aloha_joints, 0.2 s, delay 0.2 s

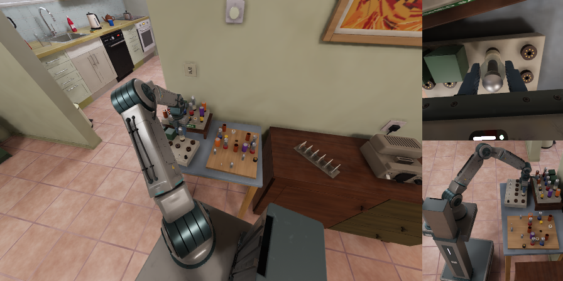R joints 33 50 -33 87 32 52 10, 397 -474 120, 0 0 -100, -100 -5 0, 39. Torso joints 542. Base. Head -67 47. Camera -47 79 773, 27 -63 -73, -92 -40 0
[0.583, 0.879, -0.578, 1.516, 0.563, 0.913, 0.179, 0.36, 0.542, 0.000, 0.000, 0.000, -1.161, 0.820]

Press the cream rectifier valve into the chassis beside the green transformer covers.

[0.586, 0.891, -0.573, 1.516, 0.567, 0.903, 0.178, 0.27, 0.541, 0.000, 0.000, 0.000, -1.160, 0.820]
